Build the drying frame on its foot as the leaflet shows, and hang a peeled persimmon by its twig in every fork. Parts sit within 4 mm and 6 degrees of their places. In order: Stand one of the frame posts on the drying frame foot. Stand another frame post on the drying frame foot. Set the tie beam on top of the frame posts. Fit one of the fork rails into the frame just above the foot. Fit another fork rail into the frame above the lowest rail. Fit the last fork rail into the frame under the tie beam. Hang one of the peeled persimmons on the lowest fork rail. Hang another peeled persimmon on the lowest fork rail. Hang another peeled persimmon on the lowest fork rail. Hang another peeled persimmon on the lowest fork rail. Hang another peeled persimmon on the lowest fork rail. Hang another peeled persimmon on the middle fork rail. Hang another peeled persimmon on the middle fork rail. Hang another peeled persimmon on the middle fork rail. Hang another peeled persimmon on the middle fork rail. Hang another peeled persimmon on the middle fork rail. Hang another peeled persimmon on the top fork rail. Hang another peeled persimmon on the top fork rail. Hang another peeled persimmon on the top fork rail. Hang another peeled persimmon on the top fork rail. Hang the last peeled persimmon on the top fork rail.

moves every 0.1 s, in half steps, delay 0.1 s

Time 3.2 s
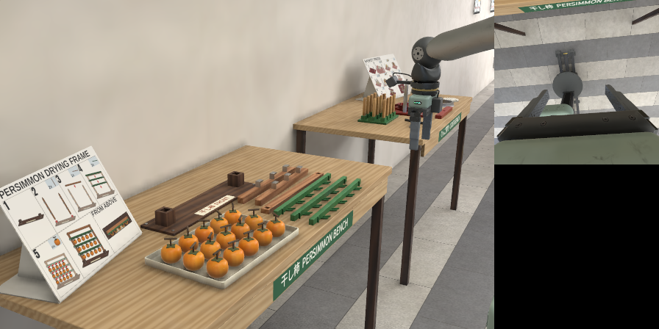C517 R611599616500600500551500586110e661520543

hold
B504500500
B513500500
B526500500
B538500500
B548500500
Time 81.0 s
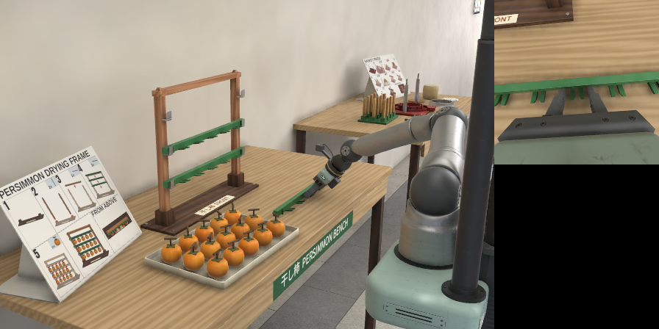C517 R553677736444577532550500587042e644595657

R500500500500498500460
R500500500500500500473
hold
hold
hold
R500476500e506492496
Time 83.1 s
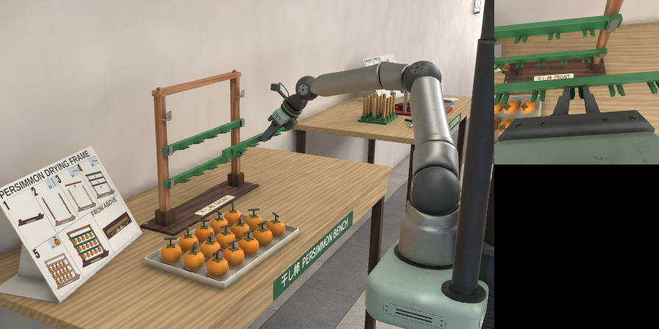C517 R512619719444577532550500587025e618561649

R431424472
R431424472
R431424472
R431424472
R435426474
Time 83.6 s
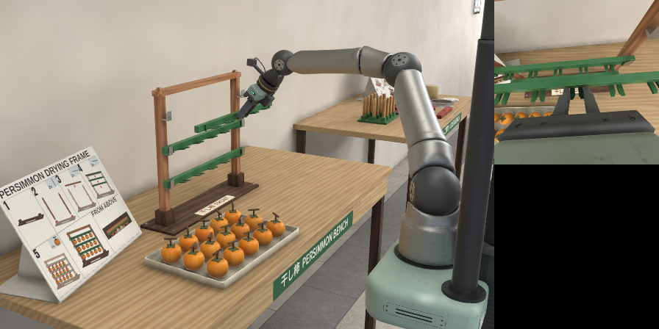C517 R493598711445577533550500586025e602555645

R441434476
R455450483
R472470490
R487486495
hold
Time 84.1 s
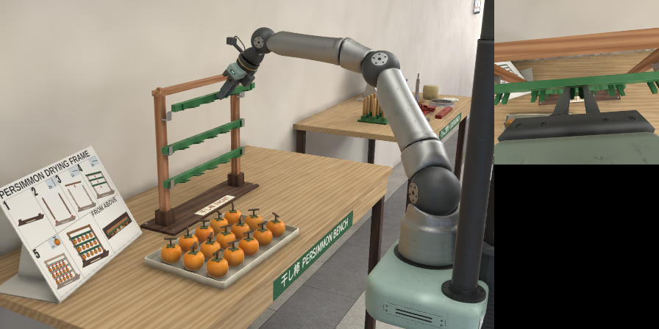C517 R478583706445577533550500586025e587554641

hold
hold
hold
R492500504
R484500509
R473502516498500499500e460530511
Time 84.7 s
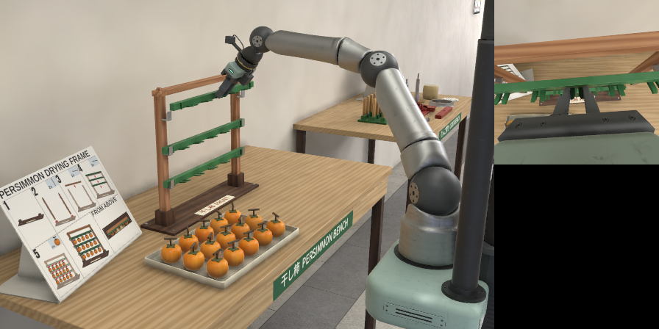C517 R478582706445576533550500586025e586554641

R465502519e449538511
R470508517
R484512509
R494514504
R497520503
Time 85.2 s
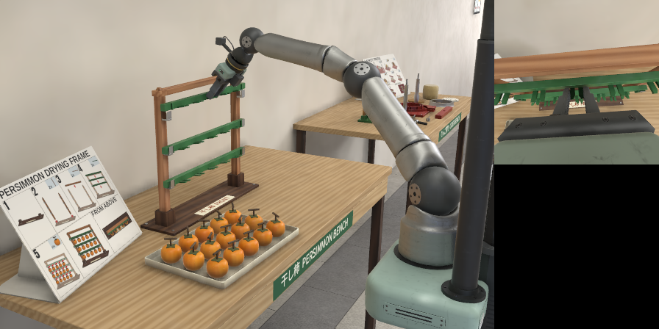C517 R471584710445577532550500586025e577561643

R499520502
R500520500
R500514500
R498510499
hold
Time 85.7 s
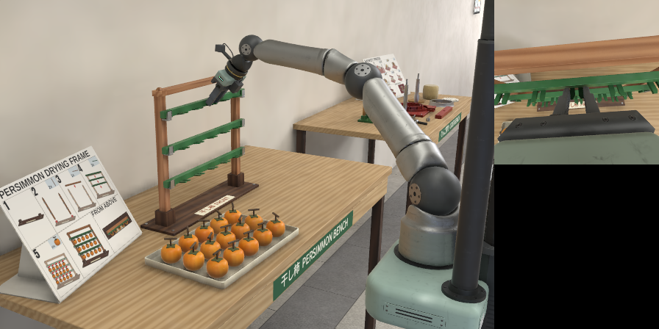C517 R470590710445577532550500586025e578562644

R500502500
hold
hold
R500500500500500500517
hold
hold
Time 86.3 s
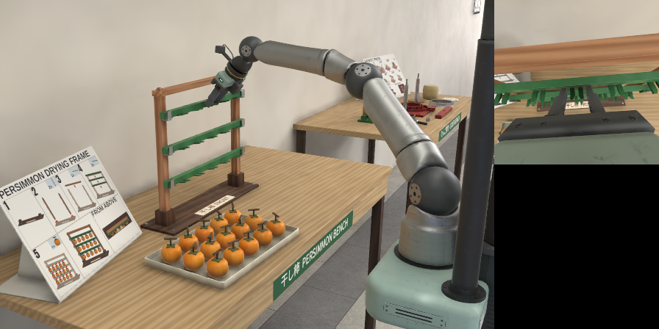C517 R470590710445577532550500586042e578562644

hold
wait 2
R514482492
R528468483500498500520
R543478469500492500500
R550506459499486497500
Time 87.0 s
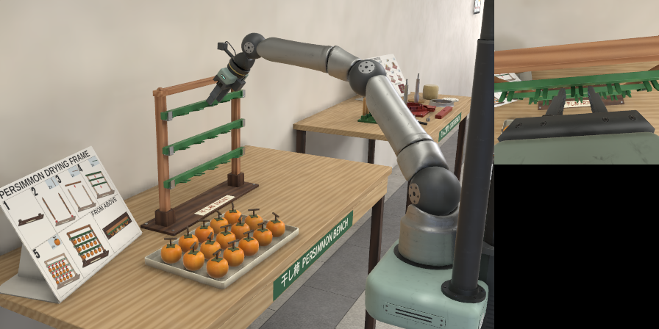C517 R474586707444577532549500587061e585557643

R553540454499480497500
R552566447499472497500e586498515
R552578447499470497500e585510519
R551580444499470497500e577516518
R551580442499470497500e570522518
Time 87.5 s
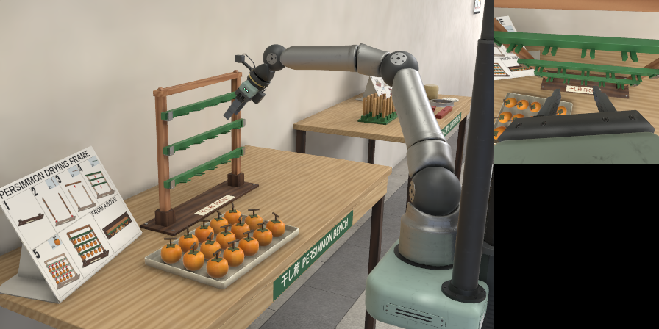C517 R487598695441578520531499595062e604555645

R553580445499472497500e568528519
R552580447499472497500e563532519
R552580447499470497500
R553580445499470497500
R553578445499470497500
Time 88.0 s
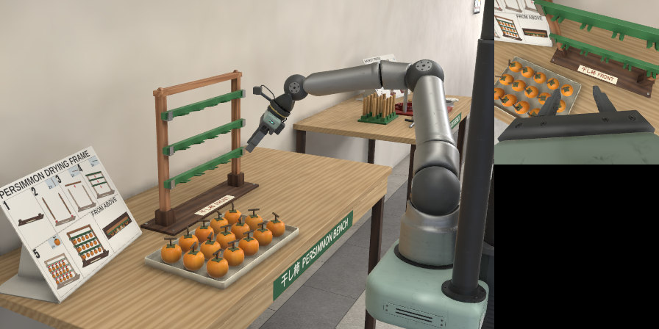C517 R503623678439580502501499600062e625564650

R553578445499470497500
R553580445499472497500
R553580445500472496500e544552514
R554578447500472496500
R553576449499472497500
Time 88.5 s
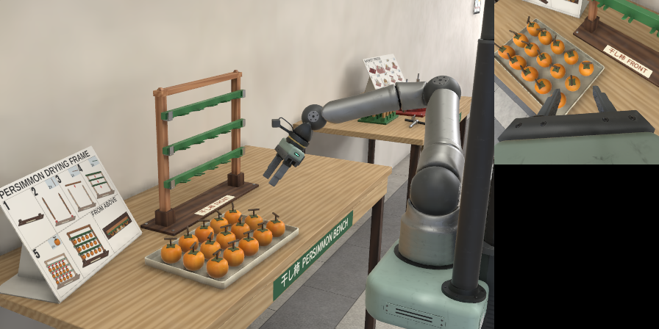C517 R516642664443581487477499597062e636574653

R548568452499474497500
R535550464501480498500
R521532478501488498500
R511516489
hold
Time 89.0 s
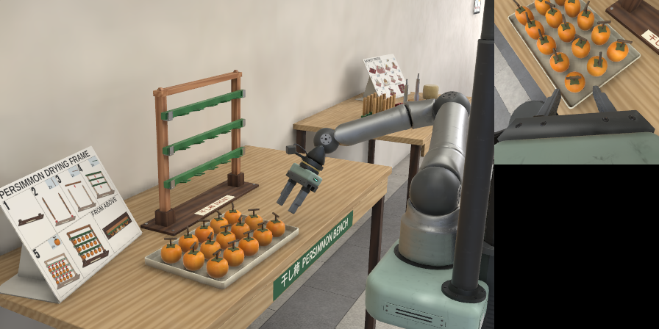C517 R527658653448582476457500590062e643584654

hold
hold
R487520495
R474540488
R466554483e457524523
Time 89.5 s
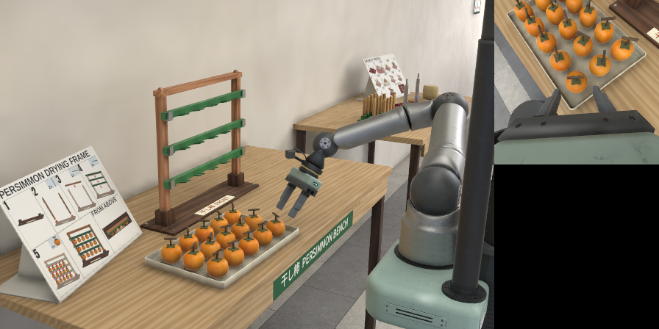C517 R525662652448582475457500590062e642584655

R466556483e456522522
R473544488500500500500
R486524493500500500497
R493510495500500500496
R496504499
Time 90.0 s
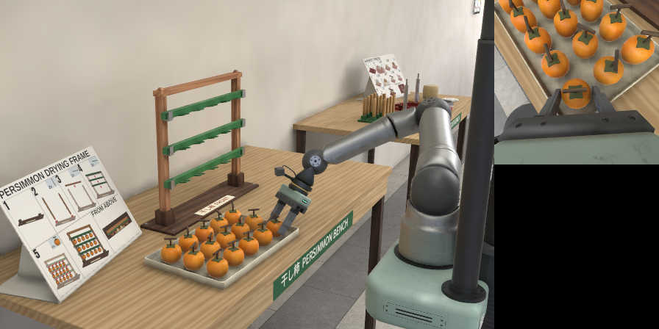C517 R518673648448582475457500590058e632589660

R500502500500500500497
hold
R500500500500500500497
hold
hold
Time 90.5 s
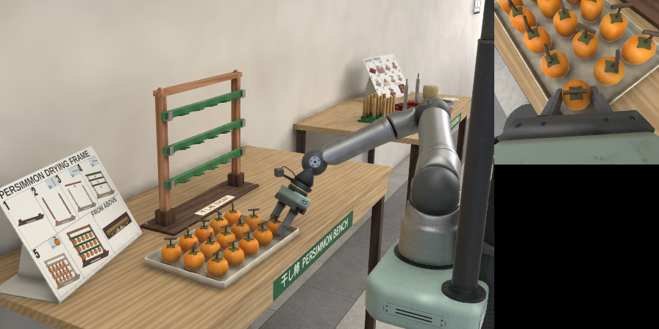C517 R518673648448582475457500590054e632589660

R500486500500500500497
R500466500
R497440501
R490422503500504500500
R472428511500512500500e488458487
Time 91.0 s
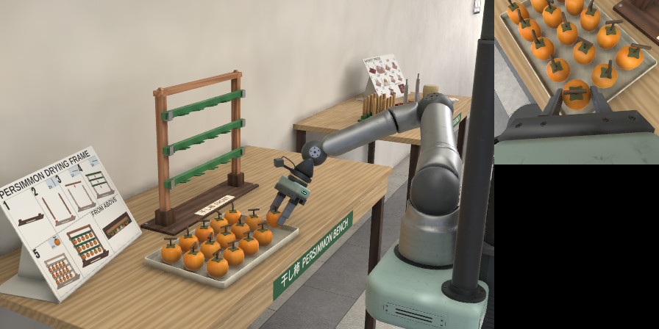C517 R518664649448582475457500590052e633585658

R451446518500520500500e465458491
R433464524500528500500e441450491
R423474529500534500500e423446489
R420482532500538500500e415446483
R420484532500538500500e408446477
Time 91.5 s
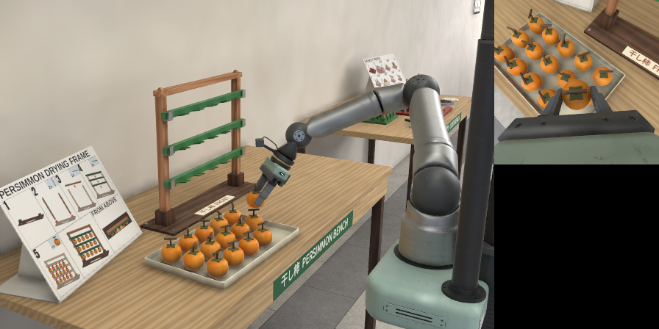C517 R502652655444582489481500598052e621572655

R420488532500536500500
R420492532502536501500
R420496532502538501500
R420500530502538501500
R422506533502536501500e401488461
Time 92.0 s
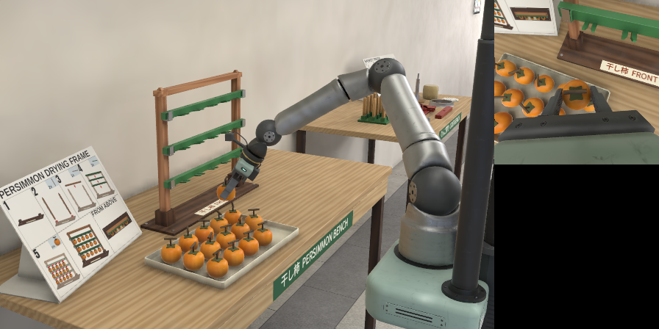C517 R479650664444582509516500599052e594559647

R424508533502536501500
R429512531500536500500
R432510528500532500500
R451508522502524501500
R472506513502516501500
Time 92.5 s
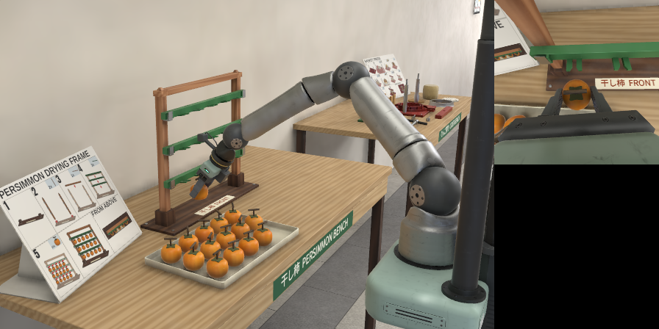C517 R459652672449582526546501589052e568560638

R487504506
hold
hold
hold
R489502507
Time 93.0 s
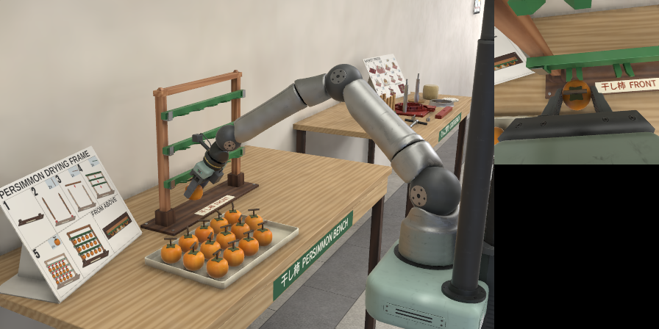C517 R456652673450582529550500587052e563562636

R478504513500502500500
R473504516
R475504514
R477506515
R479506511
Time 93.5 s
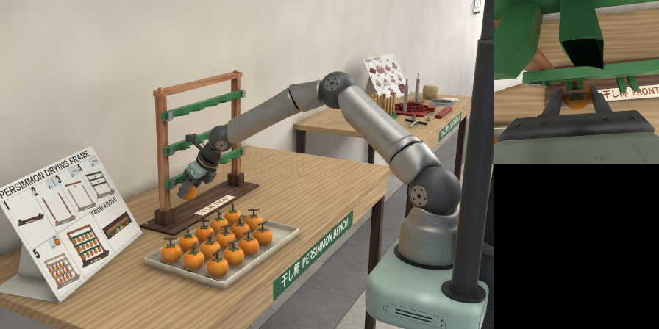C517 R450654677450582529551500586052e559568638

R487504506
R495506502
hold
R500500500
hold
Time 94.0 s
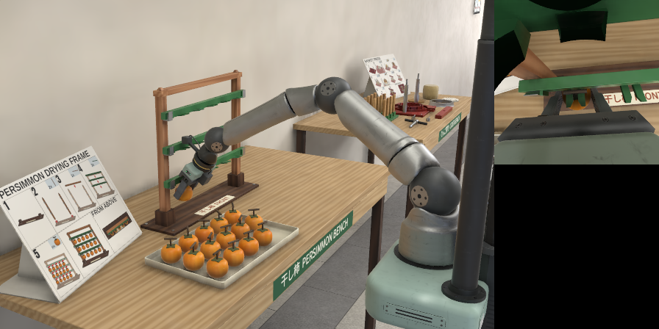C517 R448655678450582529551500586052e557571638

hold
R500500500500500500510
hold
hold
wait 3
R513482494e516484502
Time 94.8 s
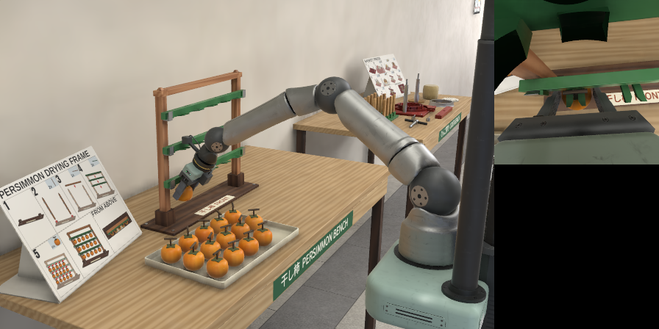C517 R448655678450582529551500586062e557570638

R523462483
R528454466500508500500
R522464442499516497500
R508486422497526497500
R497508409497534497500e456466424
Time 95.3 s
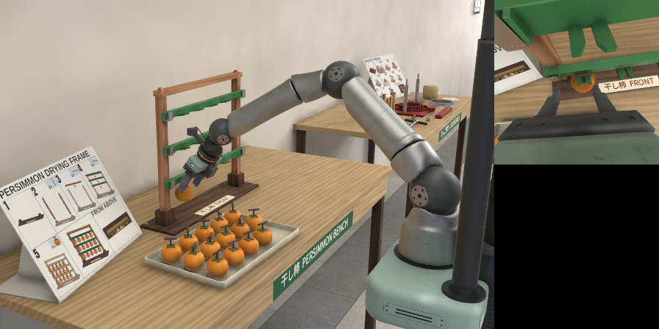C517 R454646665455582534561501580062e559557628

R491520403497538497500e449480424
R491518403496538499500e449488425
R489518402496538499500e451498431
R492518401499538497500e451508437
R492520401499538497500
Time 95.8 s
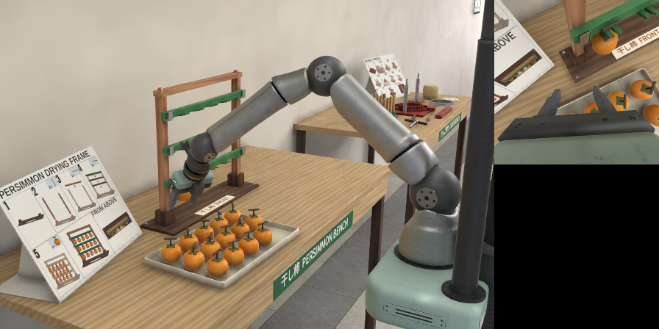C517 R451651641469584544583502556062e548554611

R492518401497538497500
R492518401497538497500
R492518401497538497500
R491518403496538499500
R493518410498534499500
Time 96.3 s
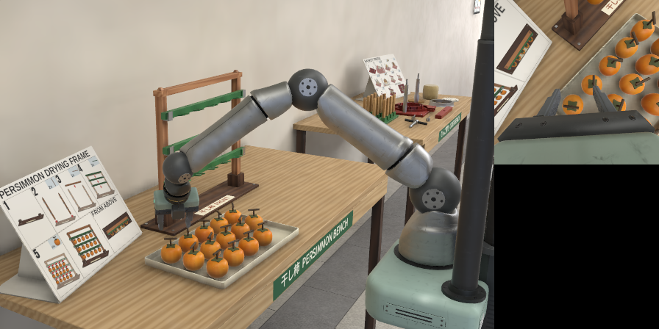C517 R449656611490586550598501519062e533561592

R495514432499524497500e471530468
R496508458498516499500
R499502485
R500500494
R500500500
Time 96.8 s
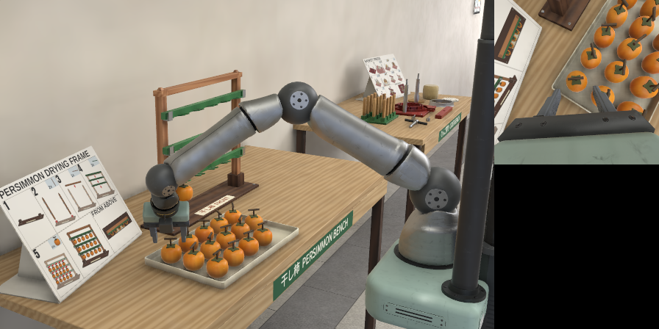C517 R448658600497587550600500505062e528566587

hold
hold
hold
R500520513
R500542523501500498500
R498558533
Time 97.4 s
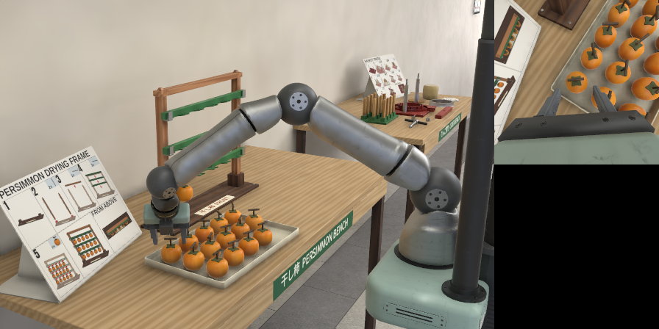C517 R448663603498587550600500505062e527568588

R496560533
R498546527
R499526515500500500497
R500510506
R499504504500500500497
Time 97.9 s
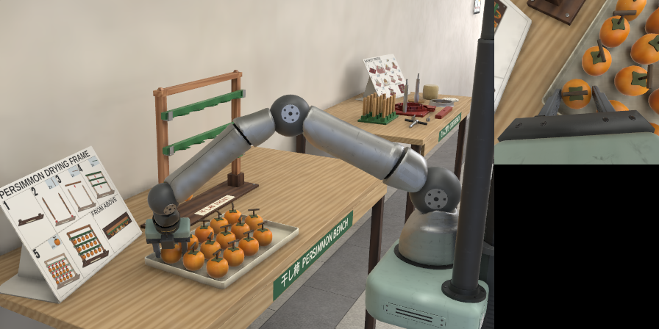C517 R447673609498587550600499505059e524574590

R499502502
R500500500500500500497
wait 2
R500500500500500500497
hold
R500498500
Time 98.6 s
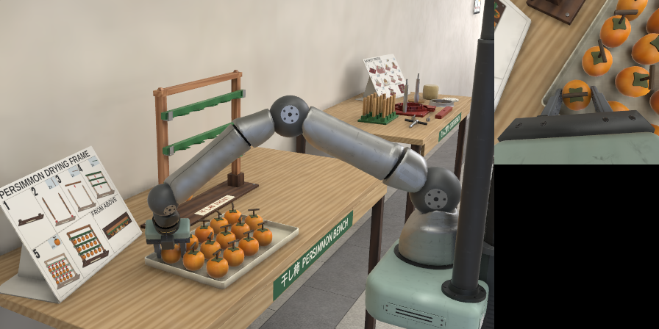C517 R447673609498587550600499505053e524574590

R500486500
R500468500
R501444503499498502500e520468510
R505426508500496500500e527458512
R513428528500490500500e535450520
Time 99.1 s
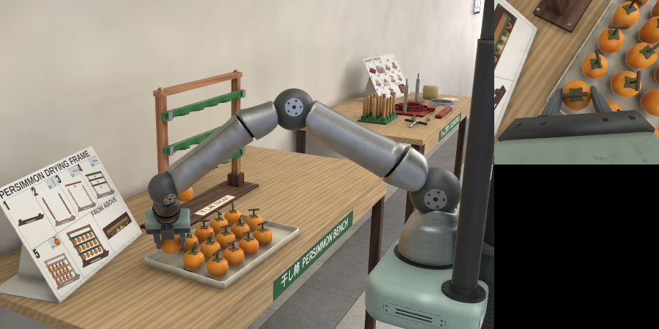C517 R448664609497587550600500506052e526570591

R521444546500482500500
R530462569500474500500
R536474580500470500500
R538482587500468500500
R537484589500466500500e559464554
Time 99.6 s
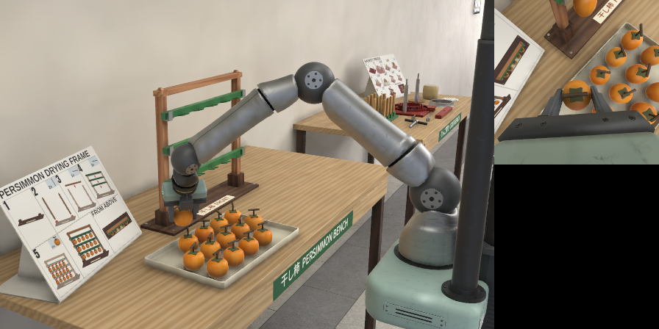C517 R456652629484586548595500531052e542553602

R533486589498466499500
R530488592498468499500
R523494592500468500500
R519498592500468500500
R514502595500468500500
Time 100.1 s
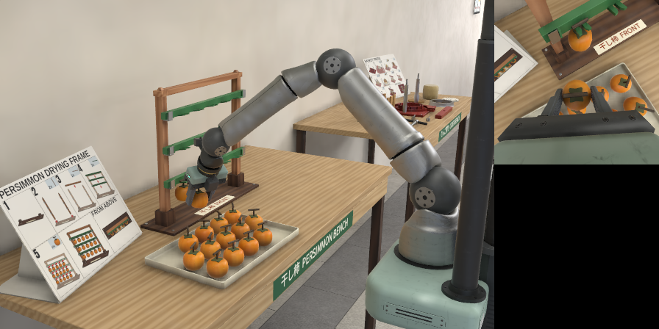C517 R463650651472587541582500557052e554549614

R511504596500470500500e540526575
R508508595500470500500e543538580
R506508598499468502500
R504510591499470502500
R505508585502474501500
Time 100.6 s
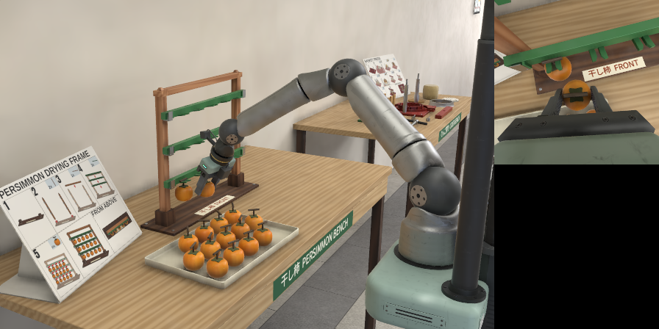C517 R466651678461587530562500579052e565558634

R503506561502480501500
R501504537500488500500
R500500517500494500500
R500500504
hold
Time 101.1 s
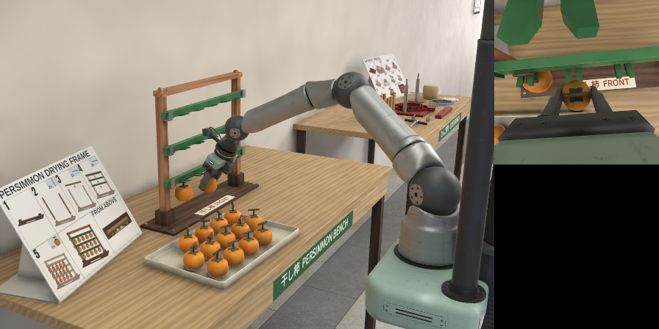C517 R467652690457587525551500586052e570568645

hold
R488502504
R477502511502500501500
R473506516
R473504516
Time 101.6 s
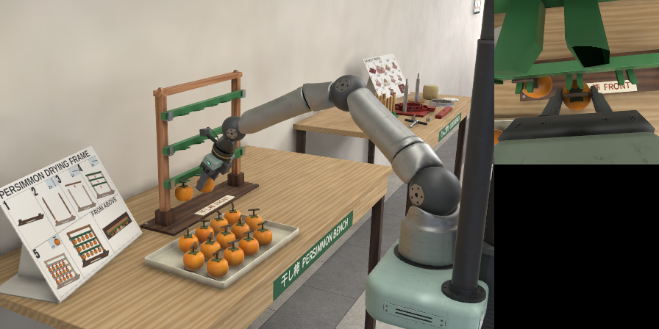C517 R463653691457587526551499586052e568570645

R474506514
R479506511
R487506506
R497504503
R500504500
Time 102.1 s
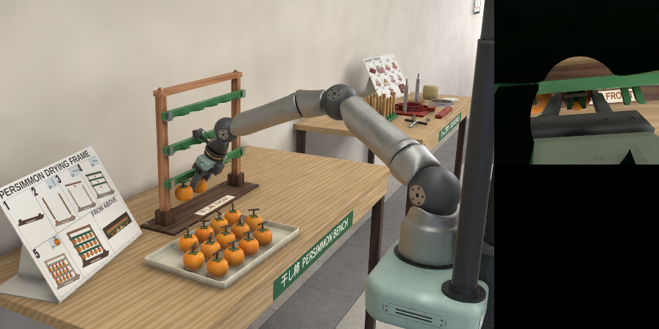C517 R458655694457587526551499586052e563577646

R500502500
hold
hold
R500500500500500500509
hold
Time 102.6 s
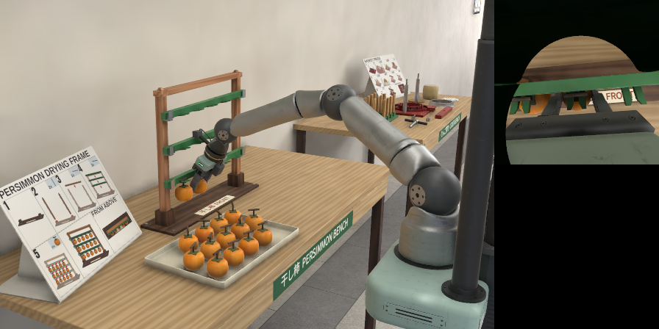C517 R458655694457586526551499586054e563577646

hold
hold
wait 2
R508482495e516488502
R521462489500498500500
R537454480500494500500
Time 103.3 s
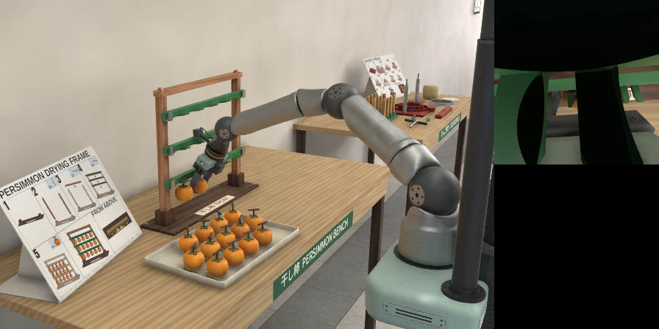C517 R459653694457586526551499586061e564576646

R545462470500486500500
R556488465500476500500
R559514462498468499500
R560526460498464499500
R561528461498462499500e576512530
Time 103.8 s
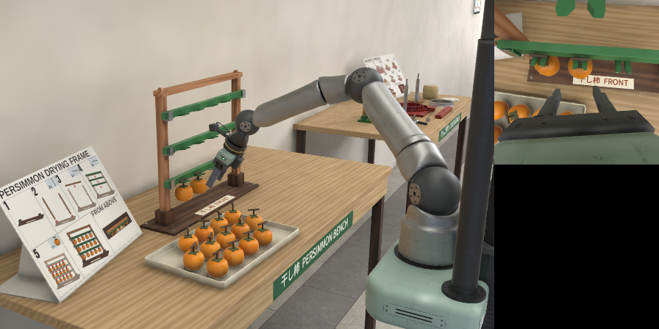C517 R474649685453586517532499595061e580566647

R561528461498462499500e577522533
R561528461498464499500
R560526460498466499500
R556524465498468499500
R541520475498476499500
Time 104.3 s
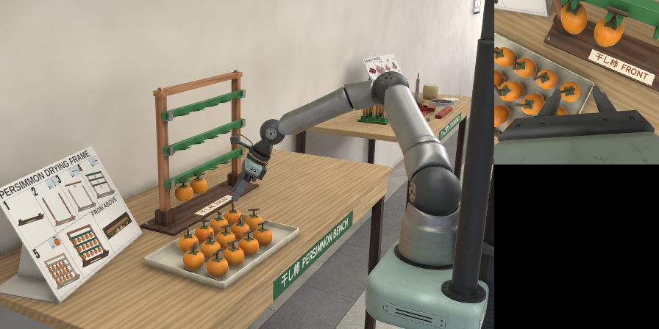C517 R490656674450587500498499600061e599569654

R525512484499484502500
R512506492
hold
hold
hold
R488520498499500497500
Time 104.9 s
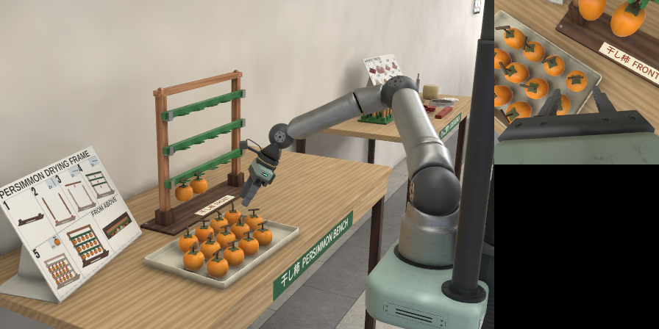C517 R495658671450586494488500599061e606573656

R475542497
R465558496e459534513
R466562494e457538512
R474546497e467528507
R485526499500500500497e482514504
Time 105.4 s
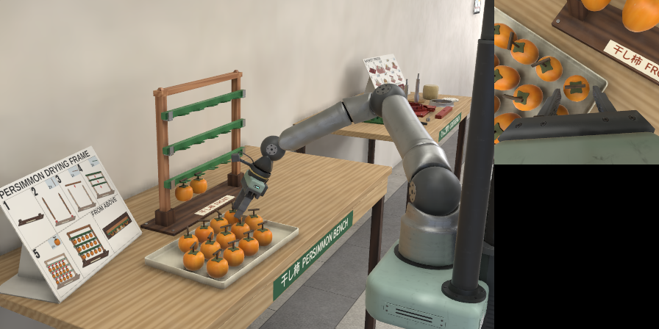C517 R489670670451587493488501599061e598580659

R496510500e491506501
R498506499501500498497e496502500
hold
R500500500500500500497
hold
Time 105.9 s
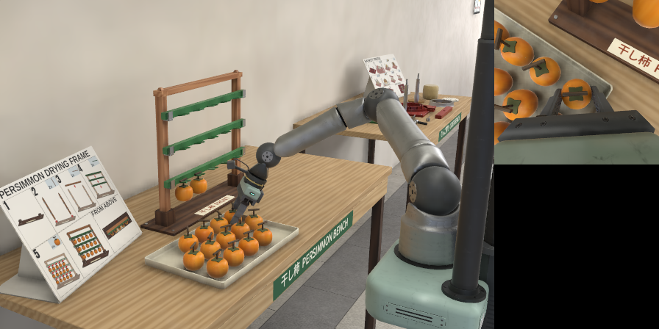C517 R487673670451587494488501599056e595582660

R500500500
R500500500500500500497
hold
R500498500
R500486500
R500470500
R499444502
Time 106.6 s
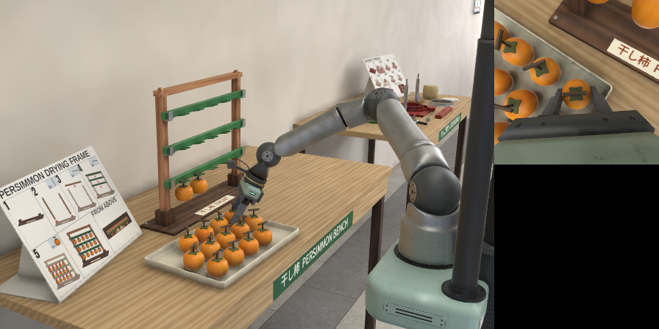C517 R487672670451587494488501599052e595581659

R498426506500504500500
R495432519500510500500
R489452536500518500500
R482472553500526500500
R481486563502532501500e475494493
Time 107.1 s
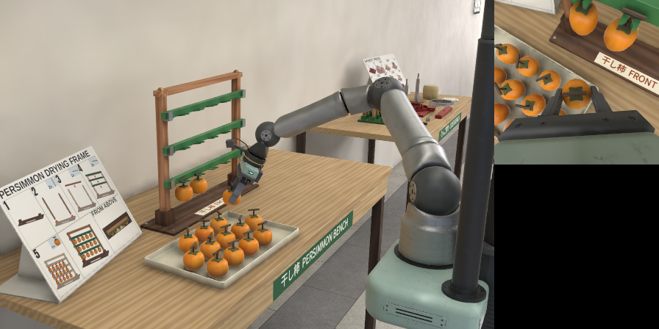C517 R485657674451587498496500600052e596573656

R481494568502534501500e470498493
R481496568499534502500
R481492568499536502500
R483494568502536501500
R483494564502532501500
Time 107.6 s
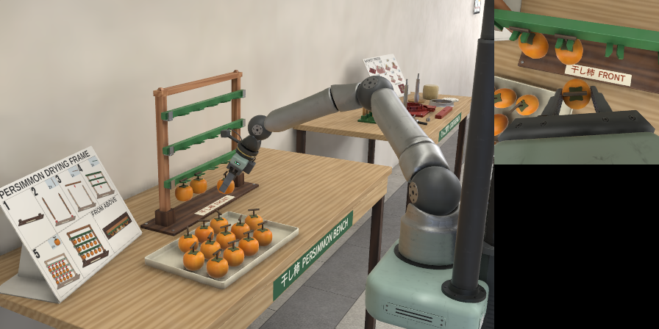C517 R480654692452587513528501596052e588572654

R485494558502530501500
R490496545500522500500
R492496527500514500500
hold
R501498503
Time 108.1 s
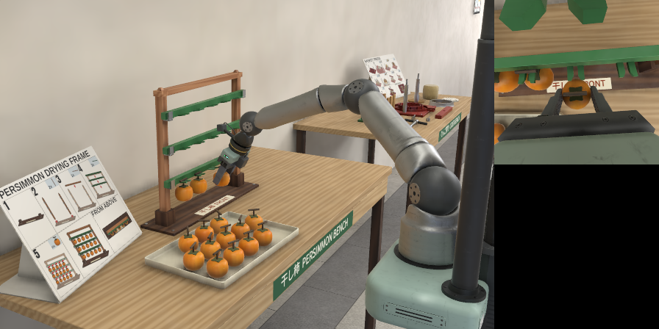C517 R477653706457587524550501587052e579574652

hold
hold
R489502507
R478504513
R471506515
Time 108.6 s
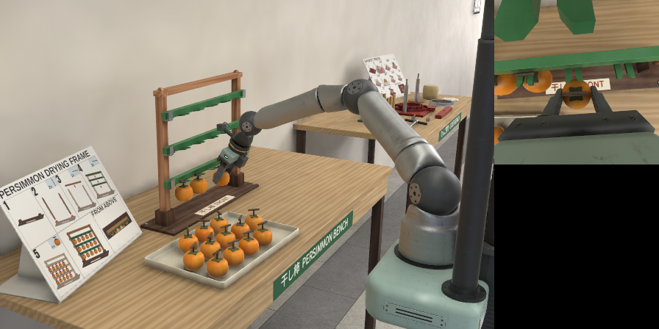C517 R475653708457587525550501586052e576576652

R472504513
R475504514
R481506512
R489504507
R496506500
